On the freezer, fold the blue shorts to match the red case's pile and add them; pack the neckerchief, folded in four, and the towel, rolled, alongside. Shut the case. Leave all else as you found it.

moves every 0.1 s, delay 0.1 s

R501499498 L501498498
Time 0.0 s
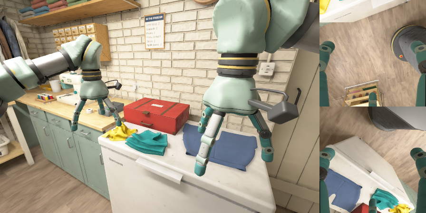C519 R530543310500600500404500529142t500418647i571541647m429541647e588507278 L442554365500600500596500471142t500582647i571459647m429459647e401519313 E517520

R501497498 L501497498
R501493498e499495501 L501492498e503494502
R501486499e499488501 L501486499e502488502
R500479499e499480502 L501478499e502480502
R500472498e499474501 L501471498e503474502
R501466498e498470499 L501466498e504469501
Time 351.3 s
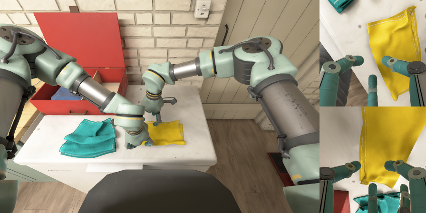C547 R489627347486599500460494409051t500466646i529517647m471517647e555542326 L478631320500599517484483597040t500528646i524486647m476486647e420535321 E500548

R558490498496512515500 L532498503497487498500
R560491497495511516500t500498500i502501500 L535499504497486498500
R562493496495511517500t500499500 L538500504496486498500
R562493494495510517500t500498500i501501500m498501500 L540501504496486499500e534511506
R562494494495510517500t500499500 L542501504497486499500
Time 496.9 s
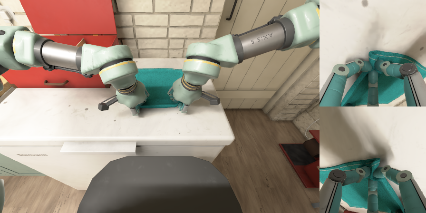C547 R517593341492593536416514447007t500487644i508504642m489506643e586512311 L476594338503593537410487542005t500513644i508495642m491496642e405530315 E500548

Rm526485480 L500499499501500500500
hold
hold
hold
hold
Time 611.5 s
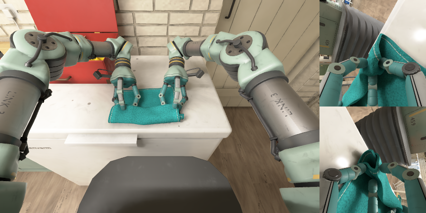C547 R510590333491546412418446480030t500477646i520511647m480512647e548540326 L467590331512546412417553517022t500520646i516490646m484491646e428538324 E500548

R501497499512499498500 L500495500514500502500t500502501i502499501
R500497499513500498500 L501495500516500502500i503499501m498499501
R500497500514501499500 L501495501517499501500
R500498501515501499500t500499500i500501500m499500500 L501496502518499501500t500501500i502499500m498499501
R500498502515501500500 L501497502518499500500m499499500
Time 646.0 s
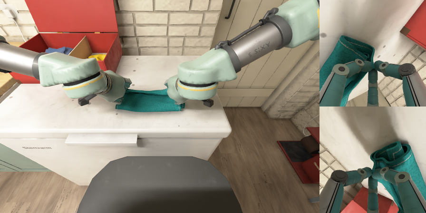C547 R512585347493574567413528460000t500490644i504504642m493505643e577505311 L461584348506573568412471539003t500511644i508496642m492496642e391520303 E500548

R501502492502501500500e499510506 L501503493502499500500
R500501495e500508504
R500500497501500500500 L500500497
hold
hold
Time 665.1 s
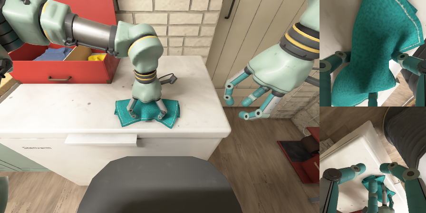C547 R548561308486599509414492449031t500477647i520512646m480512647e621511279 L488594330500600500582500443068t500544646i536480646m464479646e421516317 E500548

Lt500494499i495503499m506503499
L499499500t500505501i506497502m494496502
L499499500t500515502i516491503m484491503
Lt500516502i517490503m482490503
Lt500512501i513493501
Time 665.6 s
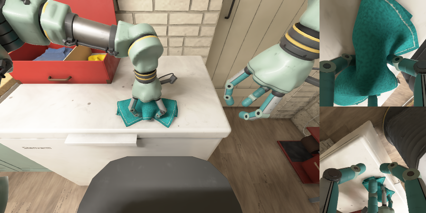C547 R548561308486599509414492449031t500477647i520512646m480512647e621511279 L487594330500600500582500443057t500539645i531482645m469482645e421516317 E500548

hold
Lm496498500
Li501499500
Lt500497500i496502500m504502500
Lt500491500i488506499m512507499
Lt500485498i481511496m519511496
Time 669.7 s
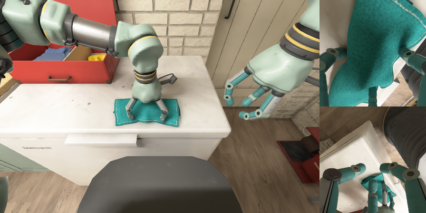C547 R548561308486599509414492449031t500477647i520512646m480512647e621511279 L488594330500600500582500443105t500561647i552470647m448470647e421516317 E500548

hold
L499499498
Lm499499500
Lt500503500i502499500m497498500
L499499498
L499499497t500503500i503498500m497498500
Lt500503500i503498500m497498500
L499498496t500503500i503498500m497498500
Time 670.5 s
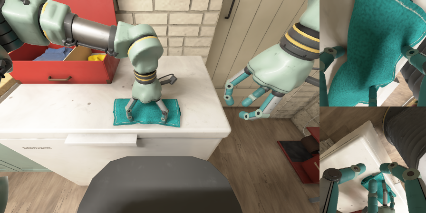C547 R548561308486599509414492449031t500477647i520512646m480512647e621511279 L487594330500600500582500443114t500565647i556468647m443467647e421516317 E500548

L499498496t500504500i504498500m496498500
L499499495
L499499496t500505500i504498500m496498500
L499499496
L499499496t500505500i504497500m496497500
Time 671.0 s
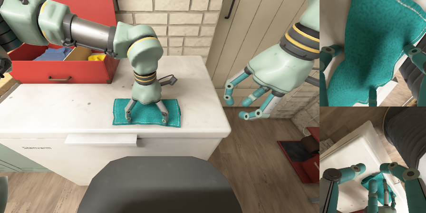C547 R548561308486599509414492449031t500477647i520512646m480512647e621511279 L487594328500600500582500443125t500571647i561465647m439465647e421516317 E500548

L499499496
L500499496t500504500i504497500m496497500
L500498496
L500494496m498499500
L499489497
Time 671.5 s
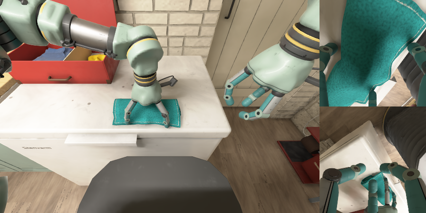C547 R548561308486599509414492449031t500477647i520512646m480512647e621511279 L488594327500600500582500443139t500577647i567461647m433461647e421516317 E500548

L499485498
L498483499
L498483499
L498483499
L498483499
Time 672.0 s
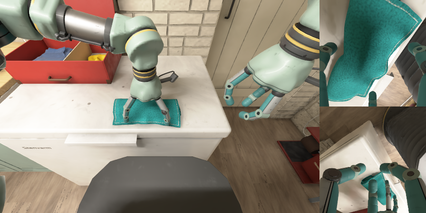C547 R548561308486599509414492449031t500477647i520512646m480512647e621511279 L487589327500600500582500443140t500578647i567461647m432461647e420513315 E500548

L498483499
L498488499
hold
L499497499
hold
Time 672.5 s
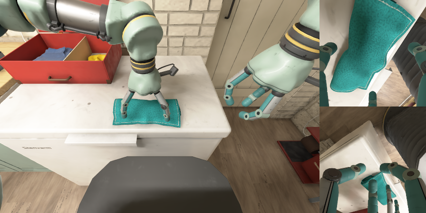C547 R548561308486599509414492449031t500477647i520512646m480512647e621511279 L487583327500600500582500443140t500578647i567461647m432461647e420510314 E500548

hold
L498498499500497500500t500498500i498502501m502502501
L497497500500493500500t500493502i492505503m509505503
L496495500499489500500t500498501i498502501m503502501
L495494501499485500500t500491502i489507503m512507503
L494493501499482500500t500501499i502499498m498499498
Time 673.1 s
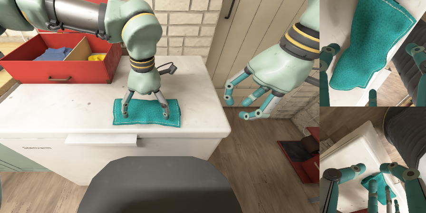C547 R548561308486599509414492449031t500477647i520512646m480512647e621511279 L486583327499600500585500448130t500573648i563464649m437464649e419510313 E500548

L493493501499481500500t500500498i501499498m499499498
L492493501498480501500t500501498i503498497m497498497
Rm499500500 L492493502498480501500t500497499i500500498m501500498
R497500501500498500500 L492494502498479501500t500495499i498501499m503502499
R494501504499496500500t500499500i501501500m499501500 L492494502498479500500t500495500i496502500m504502500e496497497
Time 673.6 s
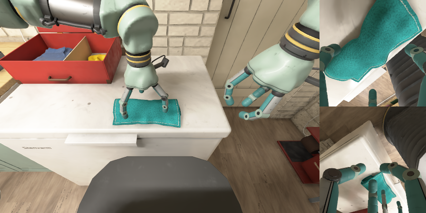C547 R548561308486599509414492449031t500477647i520512646m480512647e621511279 L484580328499600497596500472126t500571647i562464647m439464647e417509312 E500548

R490502507499493499500 L492494502499479500500i496502500m504502500e495498497
R487504509498492499500t500498500i502501500m498501500 L492494502499479500500t500499501i495503501m505503501e495498497
R484505511498490499500 L492495502499479501500t500489501i483510501m517510501
R483506512498489499500t500498500i502501500m498501500e482495519 L492496502498479501500t500498500i496502500m504503500
R482506513498488498500 L492496503498480501500t500499499i498501499
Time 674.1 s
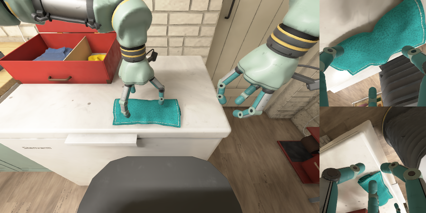C547 R544563311486599505419492442035t500475647i522513647m478513647e618510284 L481578329500600495600500502110t500565647i554469647m447469647e415508311 E500548

R482506513498487498500t500498500m498501500 L492496503498480500500t500501499i501499499m497499499
R481506512498487498500i501501500 L492497503499480500500t500498500
R481506512498488499500t500498500i502501500 L492497502499479500500t500495500i497502500m503502500
R482506512498488499500 L492498502498479501500t500495500i496503500m505502500
R482506512498488499500t500498500i502501500m499501500 L492498502498479502500t500489500i487508500m513507500
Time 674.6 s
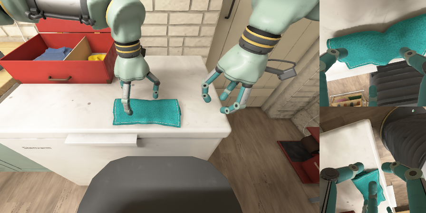C547 R537566317488599500430492429039t500472647i524514647m476514647e610508292 L478577330501600493595501531102t500561647i550471647m449471647e412508310 E500548

R482507512498488499500 L492499503498480502500t500498500i498501500m503501500
R481507511498488499500t500498500m498501500 L492499503498480503500t500498500i498501500m502501500
R481507511498488499500 L492499504498480503500t500500499
R481506511498487499500t500498500i502501500m498501500 L492499503497480503500t500498500i498501500m502501500
R482507511498487500500 L492499503497479503500t500496500
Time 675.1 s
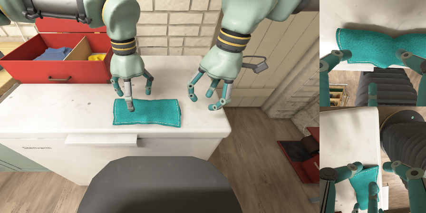C547 R530569322490599495444490418043t500470647i525515647m474515647e601508300 L475577332501599490582505557088t500554647i544475647m456474647e411509309 E500548

R482507511498488500500t500498500i502501500m498501500 L492499504497479503500t500495500i496502500m504502500
R482507510498488501500t500499500 L493499504498480503500t500495500
R481507510497488501500t500499500i502501500m498501500 L493500504498480503500t500495500i496502500m504503500
R481507510497488501500t500499500i501501500 L492500504498480503500t500495500i497502500m503502500
R481507510497488501500t500498500i502501500 L492500505498480503500t500494500i493504499m507504499
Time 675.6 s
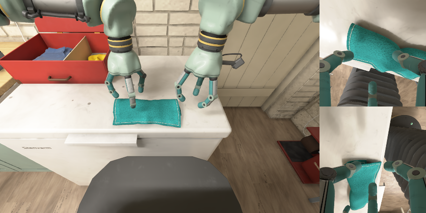C547 R522572326492599489459487410048t500468647i528516647m472516647e592510306 L472577334500599486561511578078t500548646i541477647m460477647e410509309 E500548

R481507509498488501500 L491500505497480503500t500486498i482511496m518511496
R481507509498487501500t500498500m498501500 L492500505497479503500t500495500i496502500m504502500
R481507509498487501500 L492500505497479503500t500496500i496502500m504502500
R481507509498488501500t500498500i501501500 L492501504498480503500t500502501i503498502m496498502
R482507508498488501500t500499500 L492501505498481503500t500499501i502499501m498499501
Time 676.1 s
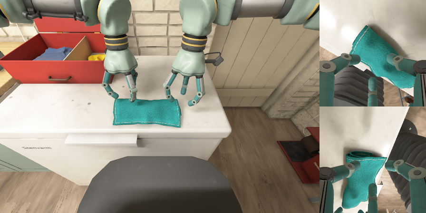C547 R515576331493598484476483404053t500465647i529517647m470517647e583512312 L469578336501598482535517592056t500538646i530482646m470483646e409510309 E500548

R483507507498489501500i502501500 L492501504498482503500t500501500i501500500m499500500
R486505506498491501500 L494501503498485503500t500496499i495503499m505503499
R489504504499493500500i501500500 L496501502499488502500t500498500i499500500m501500500
R494502502 L498500501m499500500
R497501500500498500500
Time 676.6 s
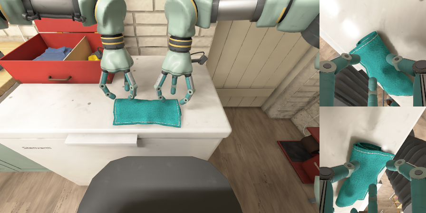C547 R508578334494598480491479403055t500464647i531518647m470518647e575514316 L466579338502598479512520597052t500536646i529483646m471483646e408511309 E500548

L500499499500499500500
Li501500500
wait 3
R501498499
R502499499 L501498499
hold
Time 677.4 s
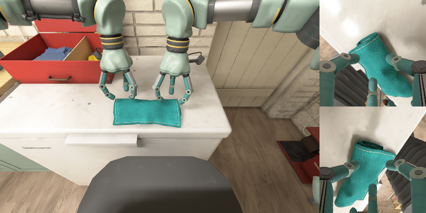C547 R507579334495598480492479402055t500464647i531518647m470518647e574514316 L466579338502598479508520598056t500536647i531482647m469482646e408512309 E500548

R502499499
hold
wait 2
R498500501500499500500t500499500m499501500 L501500499499499500500
R496501504499498500500t500498500i501501500m498501500 L501502500499498500500t500501500m500499500
R494503508498497501500 L500504501498497500500
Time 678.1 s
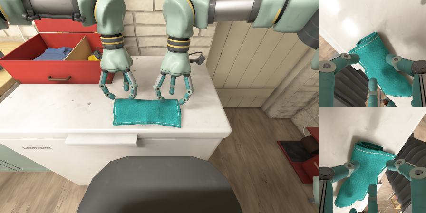C547 R507579334495598480492479402055t500464647i531518647m469518647e574514316 L466579338502598479508521597056t500536647i531482647m469482646e408512309 E500548

R493505510497496501500t500498500i502501500m498501500 L500506502498496500500i501499500
R492507511497495502500 L500507501497495499500
R493509509497494501500i501501500 L500509501497494499500m499500500
R495510505497495501500 L500510500497495499500
R498512502498497501500 L500512500497497499500
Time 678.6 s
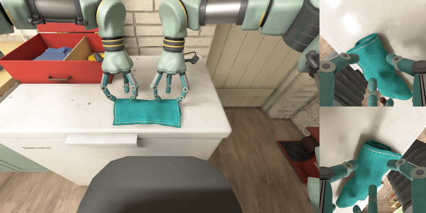C547 R505582338495597476498475403060t500462647i533519647m467519647e569517318 L466582339504597476503524597057t500537647i532481647m469482646e408514311 E500548

R500513500498499501500 L500513499
R501515499498500501500 L500514499498499499500
R501515499498500501500 L501515498
R501515499 L500516498498500499500
R500514499499500501500 L500514498
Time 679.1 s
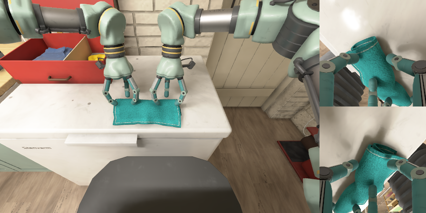C547 R504587339494596472501472404060t500462647i533519647m467519647e568521320 L466587339506596473500528596058t500537647i532481647m468482646e407518312 E500548

R500511498 L500511499
L500506499
R501503498
hold
R501500499 Lm500500501
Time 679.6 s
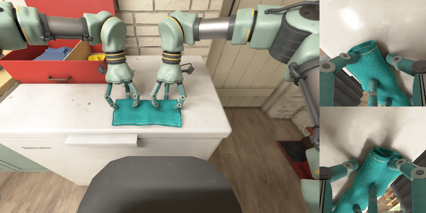C547 R504592339494595471502471404060t500462647i533519647m467519647e568524321 L466592339507596471501529596057t500537647i532481646m468482646e407521313 E500548

Ri501500500
Li501501500
Rt500502500i499499500m501499500 L501499499499500500500t500498500i498502500m502501500
R500499499499500500500 Lt500493498i493505498m508504498
R500499498498500500500t500503499i497498499m504498499 L501500498498500500500t500499500i499501500m502501500
R500500498497500500500t500510497i488493496m513493496 L501500498498500500500t500491498i490506497m512507497
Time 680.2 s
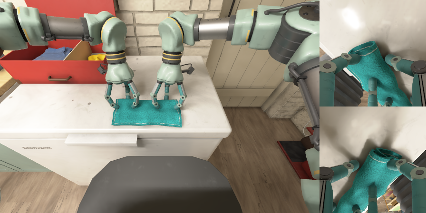C547 R504592339494595470501471404059t500463647i532519647m467519647e568525321 L466592339507595470501530595050t500533646i529484646m471483646e407522314 E500548

R500500498497500501500t500504500i496497500m505497500 L500500498497500500500t500484495i480511492m521513491
R500500498497500501500t500500501i500500501m501500500 L500500498497500500500t500474489i469518483m532519482
Rt500508498i490494497m511494497 L500500497497500500500t500477490i473515484m528516483
R501499498498500500500t500521492i476486489m525486488 Lt500487495i484509492m518509491
R501499498498500500500t500527488i469482482m532482481 L500499498498500500500t500491498i487506495m515507494
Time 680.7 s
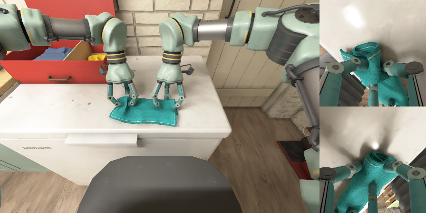C547 R504592338493594467502467406038t500472645i523514645m478513645e568526322 L466592338507594466501534594016t500517641i513493640m485493641e408522314 E500548

R500499498497500500500t500520491i476486486m524486485 L500499498498500500500t500493498i489505496m513506495
Rt500513495i485491492m516491491 L500500498497500500500t500489496i485508493m517509492
R501499498497500500500t500510497i488493495m513493494 L500500497497500500500t500489496i486507493m517508492
R501499498t500514495i484491491m517490491 L500500497497500500500t500485493i481510489m522511488
R501499498497500500500i485491491m516491491 L500500497497500500500
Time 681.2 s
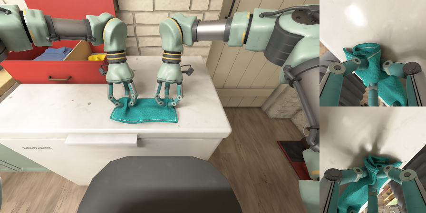C547 R504592338493593463502463407011t500484642i511506641m489506641e567526322 L466592338507593463501537593017t500517643i513493643m485492643e409523315 E500548

Rt500517492i482489488m519489488 L500500497t500482491i477512485m525513484
R501499498497500500500t500515493i483490490m518489489 L500500497498500500500t500481490i477513484m526514483
R501500497497499500500t500518490i479488486m521487485 L500500497497500501500i476513484
Rt500519490i478487485m522487484 L500500497t500481490i476513483m527514482
R501500498498500500500t500520489i478487483m523486483 L500500497497500500500
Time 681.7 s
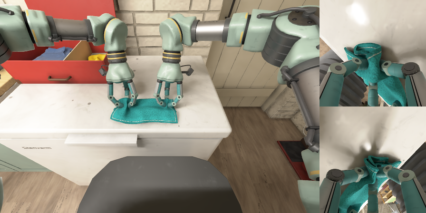C547 R504592338493591460502460409010t500485643i510506642m490506642e566527322 L466592337507591460501540591015t500515643i513493643m485493643e410523315 E500548

R501499498498500500500 L500500497497500500500
R500500498497500500500 Li476514482m527515481
R500500498i478486483 Lt500481489
hold
R501499498
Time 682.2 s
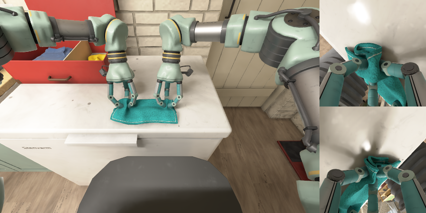C547 R504592337493590457502457410009t500486644i510506642m490506642e565528323 L466592337507590457501543590014t500515643i512493643m486492644e410524315 E500548

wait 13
R501497499502500500500 L500497498501500500500
R501494499504500500500 L500494499504500500500e501493498
R501490500507500500500 L499490500507500500500
R502487500509500500500 L499487501509500500500
R502484501511501500500 L498484502511500501500
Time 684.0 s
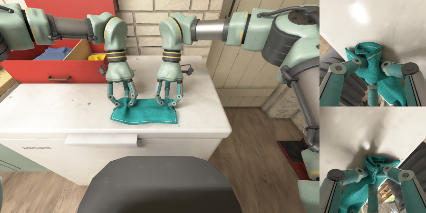C547 R504591337493591460502460409009t500486644i510506642m490506642e566526322 L466591337507591460501540592014t500515643i512493643m486492644e410521314 E500548

R502483502512501500500m524486482 L499483503512500501500
R502482503512501500500i477487483 L498482503512499500500
R503482504512500500500t500520488 L499482503512499500500
R503482504512500500500 L498482503512499500500
R502482504512500500500 L498482504512500500500
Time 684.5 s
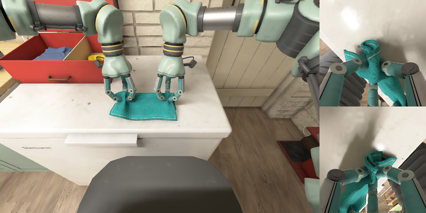C547 R504585339493596475501475403009t500485644i510506642m490506642e570520319 L465584339507596475500525597014t500515644i512493643m485493644e406516311 E500548

R502482504511500499500 L498482505511500500500
R502482504510501499500 L499482505511500500500
R502483505509501499500t500521488 L499482505510499501500
R502483505509501500500 L499482505509499501500
R502484505508500500500 L499483506508499501500
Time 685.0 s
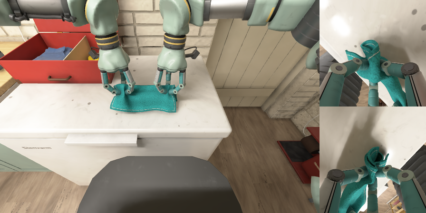C547 R505578342493599490501490401009t500485644i510506642m490505642e572514316 L465578341508599490500510599014t500515644i512494643m485493644e404511307 E500548

R502484505507500500500 L499485505507499500500
R502487505505500500500 L499487505505500500500i476513483
R502490504504501500500 L499490503504500500500
R502493502 L499493502
Lm528514481
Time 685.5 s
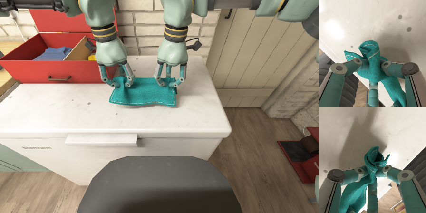C547 R505573344493600499501499400009t500485644i510505642m490505642e572510315 L465572344508600499500501600014t500515644i512494643m485494644e403508305 E500548

Ri477487483
hold
hold
R502499500503500500500 L499499500504499501500
R502499501507500500500 L499499501507499501500
R502500502512500500500 L499499503512499501500
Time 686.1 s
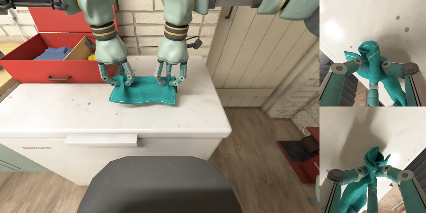C547 R505572345493600500500500400009t500485645i510505642m490505642e573509314 L465572344507600500500500600014t500515644i512494643m485494644e403507304 E500548

R502500503515501499500 L499499503515499500500
R502501504518501499500t500522487 L499500504518499500500t500480488
R502501505520501500500 L499501505520499500500
R501502505521501500500e505492494 L499502505521499500500
R502503505521501500500 L499503505522499500500
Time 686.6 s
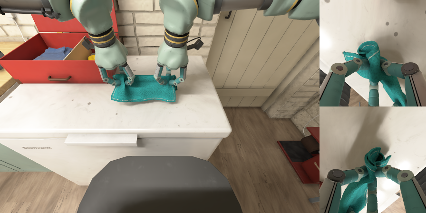C547 R505572347493598521500521402009t500485645i509505642m490505642e575507312 L465572347507598521499479598014t500516644i511494643m484494644e400507302 E500548

R502504504521501500500 L499503505522499500500
R502504504522501500500 L499504504522499500500
R502505504522501500500 L499506504522499500500
R501506504522501500500 L499507504522499500500
R501507503520501500500 L499508504521499500500m529513481
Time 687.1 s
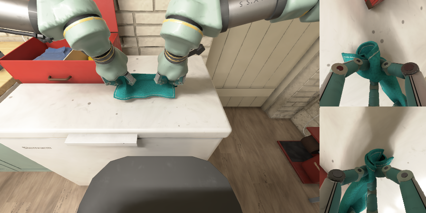C547 R505574351493587549499549413009t500484645i509504642m490504642e576504311 L465574350506587549498451587014t500516644i511495643m484495644e396507300 E500548

R501507503519501500500 L499508503519499499500t500479488e503505505
R502506502516501500500t500523486 L500507502516499499500
R502504501513501500500 L500506502513499499500
R502502500 L500503501509499500500
R502501500504501500500
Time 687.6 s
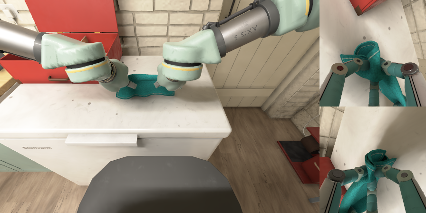C547 R505577353493572569498569428009t500484645i509504642m490504642e572504312 L465577352506572569498431572014t500516644i511495642m484495644e397509302 E500548

hold
L499499499
hold
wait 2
R502500499501500500500 L499502499
R502501499 L499504498
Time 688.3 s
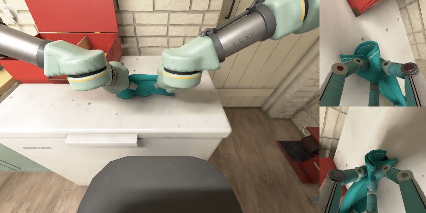C547 R505577353493570572498572430008t500484645i509504642m490504642e571504312 L465578353506569572498428569014t500516645i511495642m484495644e398509302 E500548

R502502498 L499507497501499500500
R502503496501501500500 L499508496
R502504494 L499508495
R502504493 L499506494
R502504491 L499504491
